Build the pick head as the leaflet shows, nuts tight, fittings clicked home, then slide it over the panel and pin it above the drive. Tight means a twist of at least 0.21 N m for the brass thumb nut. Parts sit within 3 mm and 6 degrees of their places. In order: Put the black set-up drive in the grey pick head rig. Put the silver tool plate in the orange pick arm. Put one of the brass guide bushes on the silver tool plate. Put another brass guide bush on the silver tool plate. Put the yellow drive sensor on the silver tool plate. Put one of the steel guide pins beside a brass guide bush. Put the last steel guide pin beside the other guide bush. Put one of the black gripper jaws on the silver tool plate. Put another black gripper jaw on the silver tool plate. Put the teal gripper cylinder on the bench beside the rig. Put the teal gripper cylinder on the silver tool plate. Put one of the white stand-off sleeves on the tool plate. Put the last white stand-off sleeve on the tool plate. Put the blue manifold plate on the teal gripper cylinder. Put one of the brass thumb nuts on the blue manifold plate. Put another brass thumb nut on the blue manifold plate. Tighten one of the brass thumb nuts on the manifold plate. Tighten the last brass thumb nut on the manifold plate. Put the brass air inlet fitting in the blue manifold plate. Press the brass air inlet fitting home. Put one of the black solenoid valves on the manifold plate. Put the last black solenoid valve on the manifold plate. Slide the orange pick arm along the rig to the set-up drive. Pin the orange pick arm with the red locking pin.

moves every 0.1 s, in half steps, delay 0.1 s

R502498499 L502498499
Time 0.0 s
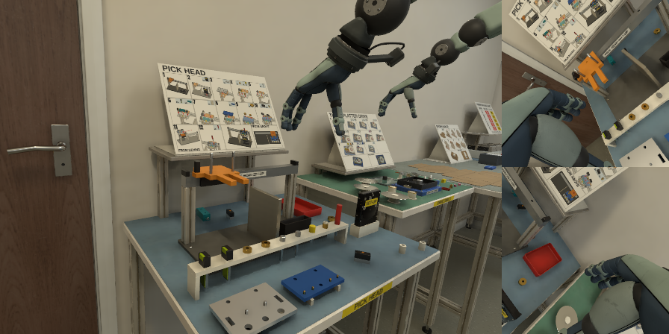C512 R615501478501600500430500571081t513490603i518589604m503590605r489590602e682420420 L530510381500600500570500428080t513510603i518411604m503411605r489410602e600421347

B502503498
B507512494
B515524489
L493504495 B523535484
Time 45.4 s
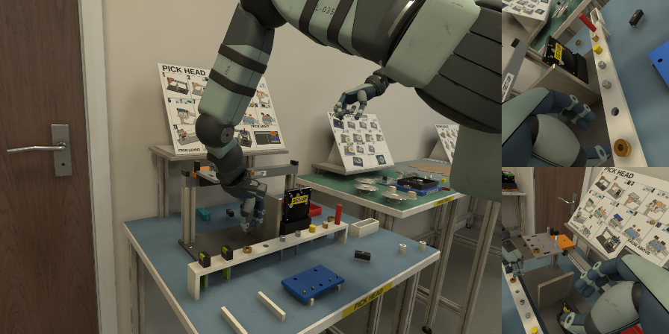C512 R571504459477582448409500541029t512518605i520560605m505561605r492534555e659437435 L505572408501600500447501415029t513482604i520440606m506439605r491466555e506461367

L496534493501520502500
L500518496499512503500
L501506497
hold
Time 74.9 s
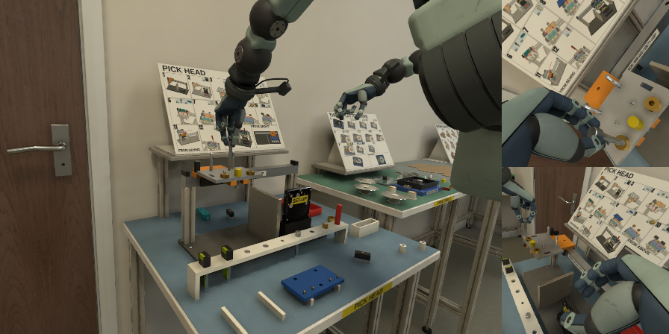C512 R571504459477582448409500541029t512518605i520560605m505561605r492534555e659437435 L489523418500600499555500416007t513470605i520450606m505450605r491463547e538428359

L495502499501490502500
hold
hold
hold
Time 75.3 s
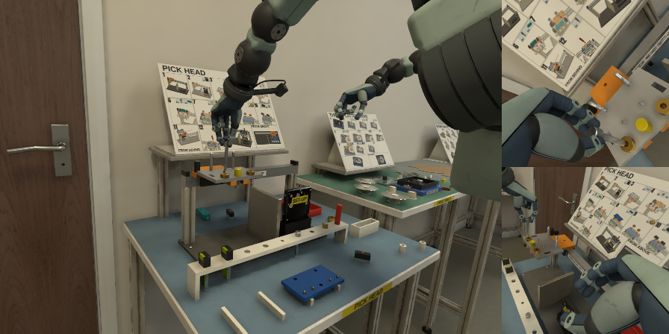C512 R571504459477582448409500541029t512518605i520560605m505561605r492534555e659437435 L489524419499600499559500419007t513470605i520450606m505450605r491463547e539428360

L499500498
L498504497502500499500
L498508497503500498500
L498508497503500498500
L498504497
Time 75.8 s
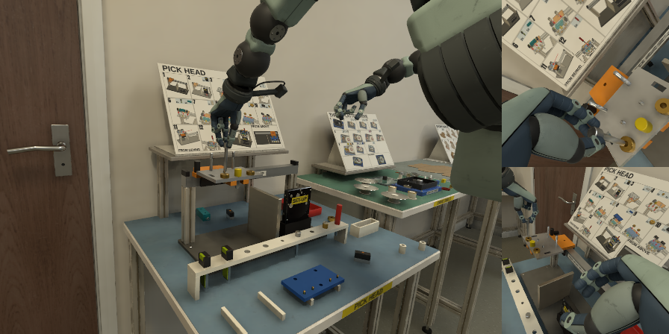C512 R571504459477582448409500541029t512518605i520560605m505561605r492534555e659437435 L488525419500600500559501419007t513470605i520450606m505450605r491463547e538428360

L500502496
L501502497
L501502497
L501502497
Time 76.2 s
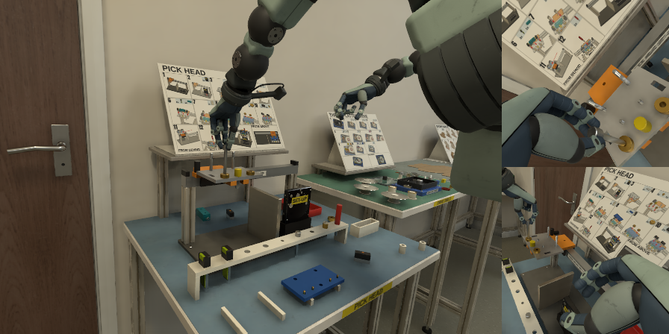C512 R571504459477582448409500541029t512518605i520560605m505561605r492534555e659437435 L488526418500600501558501419007t513470605i520450606m505450605r491463547e537429360

L501506497
L501508497
L499510498
L499510498
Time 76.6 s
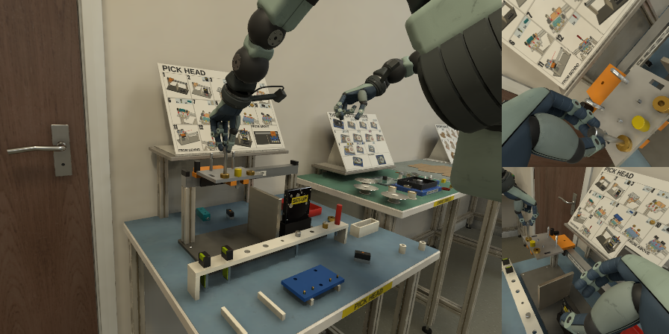C512 R571504459477582448409500541029t512518605i520560605m505561605r492534555e659437435 L488527418500600501559501419007t513470605i520450606m505450605r491463547e537429360

L501510497
L501510497
L501510497
L499510498t503490496m499502499
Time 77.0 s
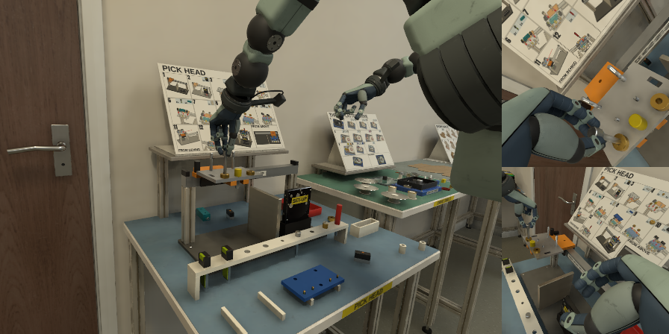C512 R571504459477582448409500541029t512518605i520560605m505561605r492534555e659437435 L488530418500600501559501419007t513470605i520450606m505450605r491463547e536430362

L501510497
L501510497
L501510497
L501510497
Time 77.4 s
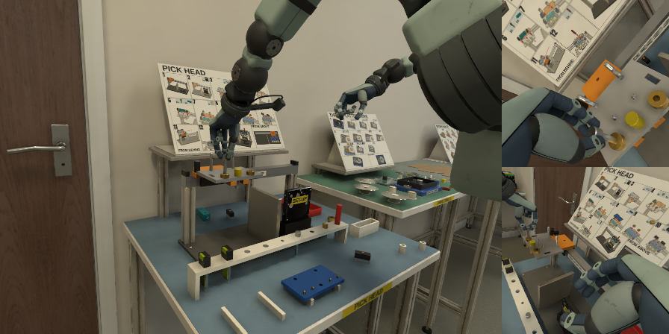C512 R571504459477582448409500541029t512518605i520560605m505561605r492534555e659437435 L488532419500600501559501419007t513470604i520450606m505450605r491463547e535432363

L501510497
L501510497
L501510497
L499510498t502490497i499508497
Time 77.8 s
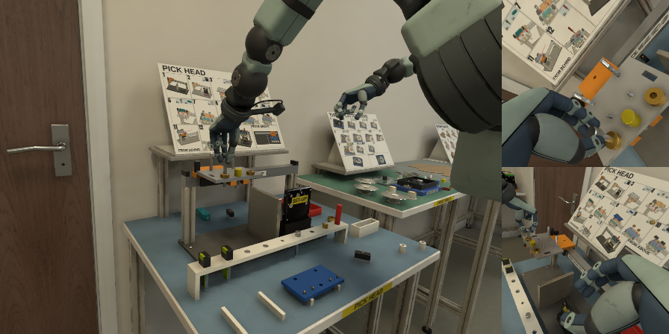C512 R571504459477582448409500541029t512518605i520560605m505561605r492534555e659437435 L488534419500600501559501419007t513470604i520450606m504450605r491463547e534433364

L499510498
L499508498
L501510497
L500510496t502489496i498508497
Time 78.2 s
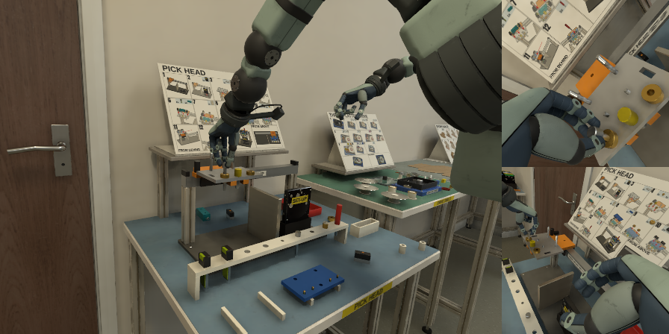C512 R571504459477582448409500541029t512518605i520560605m505561605r492534555e659437435 L488537419500600501559501419007t513470604i521450606m504450604r491463547e533434365

L500510496m501503499
L501510497i498509497
L501510497t502489496
L501508497t502491497i498508497m500502499
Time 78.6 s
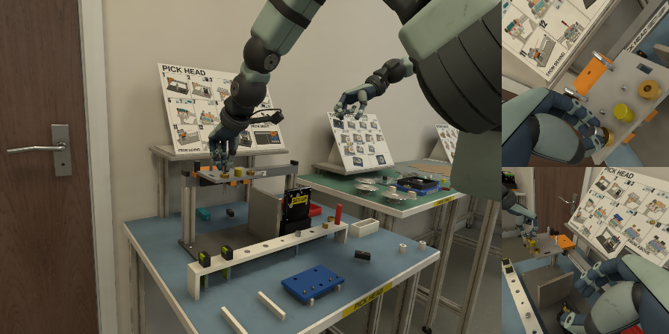C512 R571504459477582448409500541029t512518605i520560605m505561605r492534555e659437435 L488539418500600501559501419007t513470604i520450606m505450605r491463547e532435366

L501506497t502492497
hold
Lm500501500
hold
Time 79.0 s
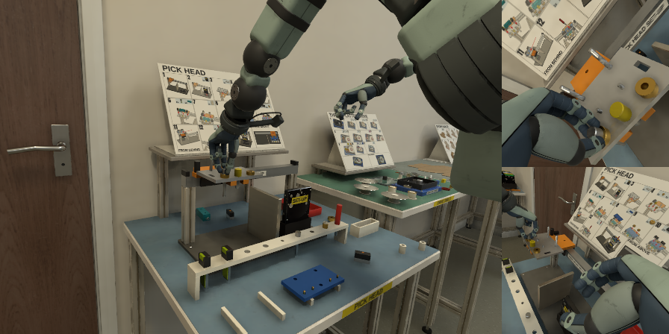C512 R571504459477582448409500541029t512518605i520560605m505561605r492534555e659437435 L488540419500600501559501419007t513471604i520450605m505451604r491463547e531436367

Lt502493498i499505498
Lt501498500i500502500
Lt500501500i500499500m500500499
Lm500499500
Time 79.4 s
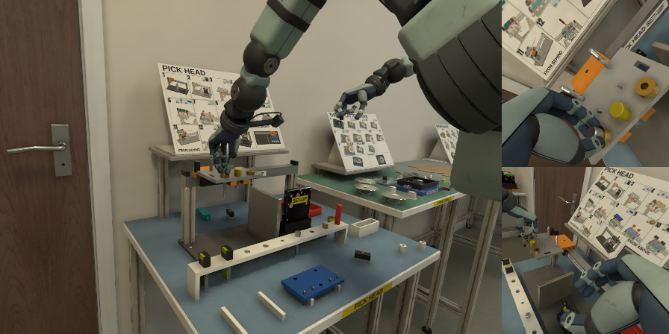C512 R571504459477582448409500541029t512518605i520560605m505561605r492534555e659437435 L488540418500600501559501419008t513471604i520450605m505450605r491463547e531436367

Lt500501500
Lt500501500i500499500m500498500
Lt500503500i500497500m500496500
Lt500506500i500493500m500493500r500501502
Li500494500m500495501r500502505
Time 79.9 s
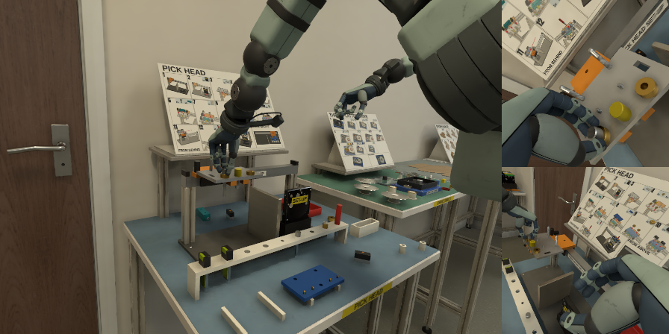C512 R571504459477582448409500541029t512518605i520560605m505561605r492534555e659437435 L488540418500600501559501419014t513474604i520447606m505447604r491463547e531436367

Lr500502505
Li500499500r500502506
Lm500499500
L499496498
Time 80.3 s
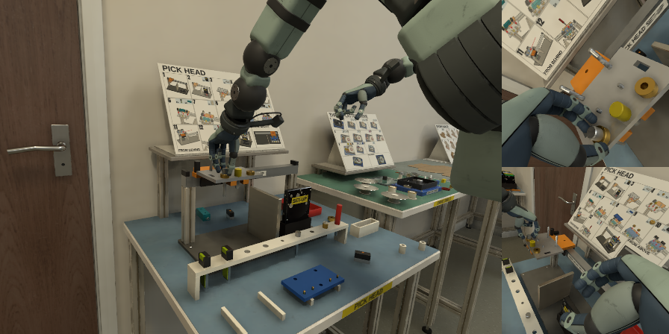C512 R571504459477582448409500541029t512518605i520560605m505561605r492534555e659437435 L488540418500600501559501419023t513478604i520442606m505443605r491466553e531436367

L501480497r500500501
L503464498500502500500
L522466494500516500500r500500501
L544480495500534500500
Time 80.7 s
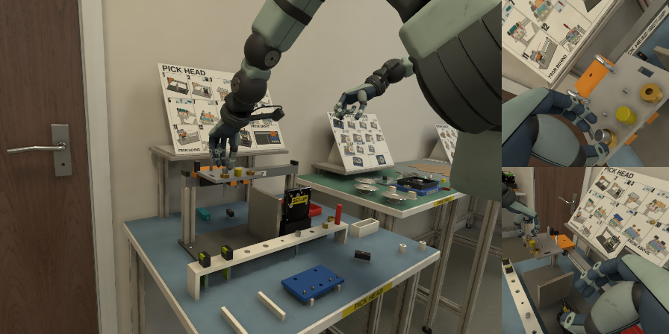C512 R571504459477582448409500541029t512518605i520560605m505561605r492534555e659437435 L488536419500600501557501418023t513478604i520442606m505442605r491466555e533434365

L573500502500548500500
L595514512500556500500e510502508
L604528523498558501500
L601542531498558501500
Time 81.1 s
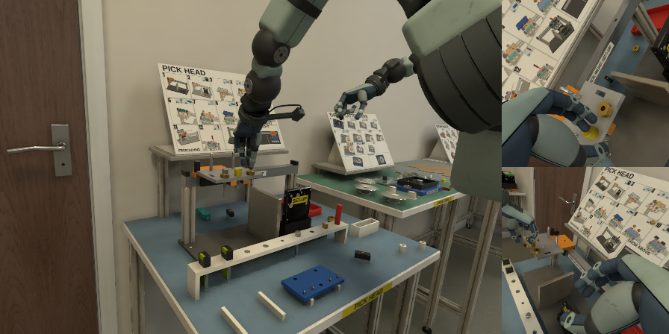C512 R571504458477582448409500541029t512518605i520560605m505561605r492534555e659437435 L507538421500600501521501402023t513479604i520442606m505442605r491467555e535432364

L594554538500556500500
L582564538499556498500
L576574535499556498500
L568582530500556500500
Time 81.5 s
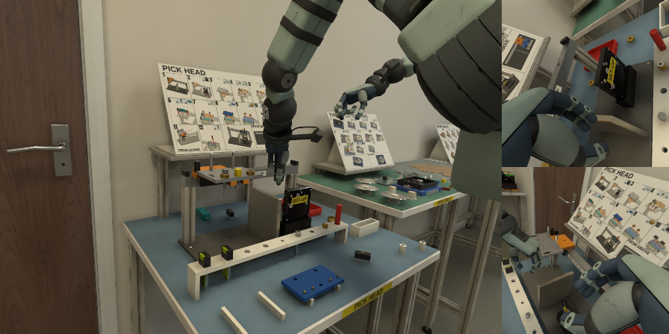C512 R571504459477582448409500541029t512518605i520560605m505561605r492534555e659437435 L524549428500600500485500401023t513479604i520442606m505442605r491467555e534439371

L560588520501554502500
L552594509501552502500
L538588501500544500500
L522576494500534500500
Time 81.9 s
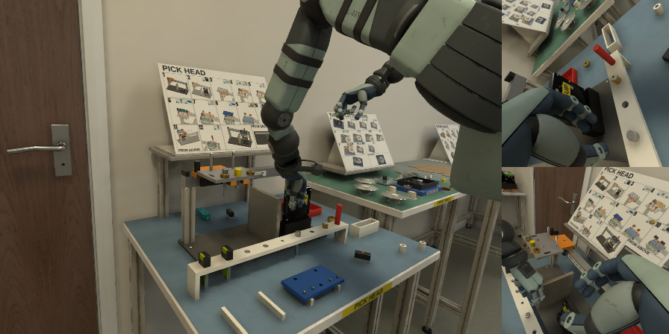C512 R571504459477582448409500541029t512518605i520560605m505561605r492534555e659437435 L536567432500600500449500414023t513479604i520442606m505442605r491467556e531455383

L509554492502522499500
L503534494502514499500
L500516496
hold
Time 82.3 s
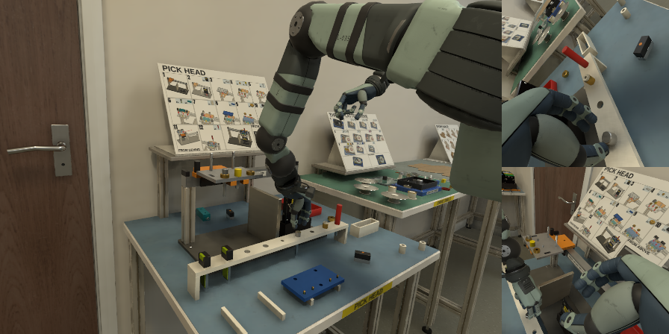C512 R571504459477582448409500541029t512518605i520560605m505561605r492534555e659437435 L538578431500600500436500423023t513479604i520442606m505442605r491467556e527468387

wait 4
L499498498
hold
L499498498
hold
hold
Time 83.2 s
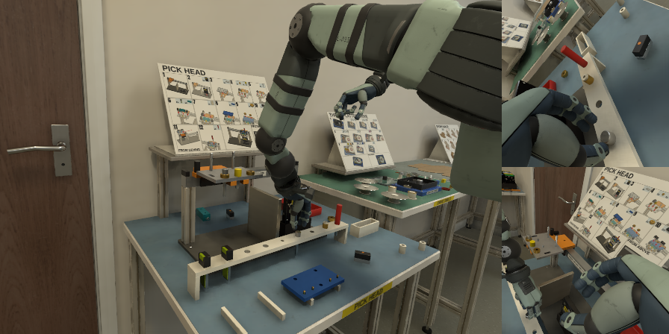C512 R571504459477582448409500541029t512518605i520560605m505561605r492534555e659437435 L538578431500600500436500423023t513479604i520442606m505442605r491467556e527468387

L498512497
L498526497
L500528496
L500520496
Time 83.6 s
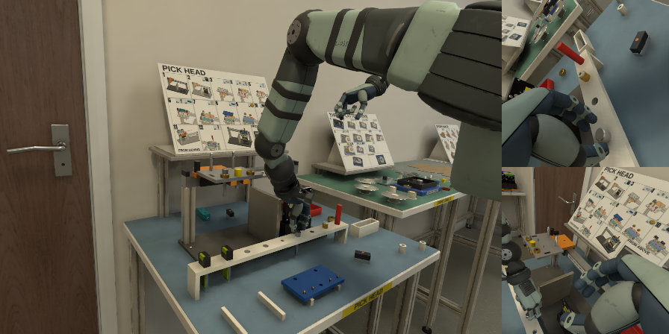C512 R571504459477582448409500541029t512518605i520560605m505561605r492534555e659437435 L538582431500600500436500423023t513479604i520442606m505442605r491467556e526472388

L501510497
L499504498
hold
hold
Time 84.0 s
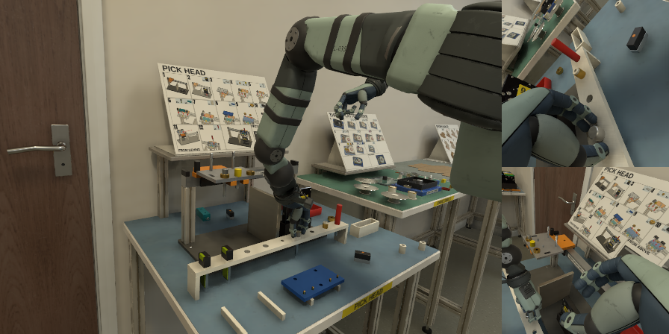C512 R571504459477582448409500541029t512518605i520560605m505561605r492534555e659437435 L538584431500600500436500423023t513479604i520442606m505442605r491467556e526473388

Lt500499500i500503500m500502500
Lt500496500i500506500m500505500
hold
Lt500496500i500506500m500505500
Lt500497500i500506500m500505500
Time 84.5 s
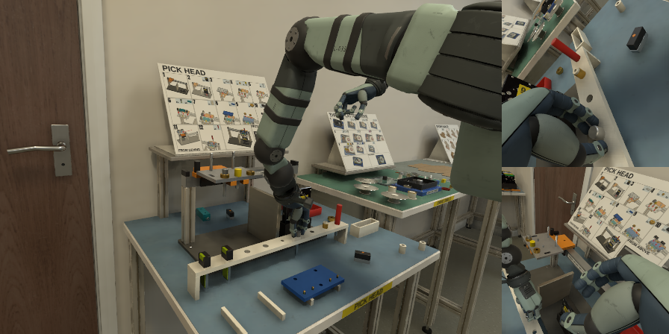C512 R571504459477582448409500541029t512518605i520560605m505561605r492534555e659437435 L538584431500600500436500423015t513475604i520447606m505446605r491467556e526473388

Lt500497500m500505500
Lt500496500i500502499m500504500
Lt500499500i499503499m500501500
Lt501495498i499506498m500502498r500500499
